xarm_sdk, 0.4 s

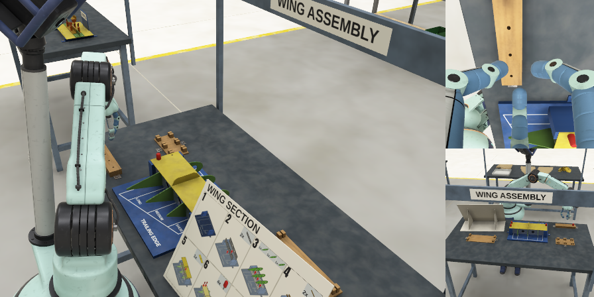R 194 597 123, 0 -1 -100, 87 -49 1, 30, tips 0 -23 147, 20 11 147, -20 11 146. Base. Camera -125 -774 939, 42 73 -54, 87 -50 1
arm.set_servo_cartesian([194.5, 597.1, 123.0, 179.5, 0.5, 60.3])
arm.set_gripper_position(180)
arm.move_thumb(0.0, -23.1, 146.8)
arm.move_index(19.7, 11.4, 146.5)
arm.move_middle(-20.1, 11.4, 146.2)
base.move(0.0, 0.0, 0.0)

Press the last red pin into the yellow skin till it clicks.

arm.set_servo_cartesian([177.8, 668.0, 92.7, 180.0, 0.0, 60.3])
arm.set_gripper_position(177)
arm.move_index(19.2, 11.5, 145.8)
arm.move_middle(-19.5, 11.9, 146.5)
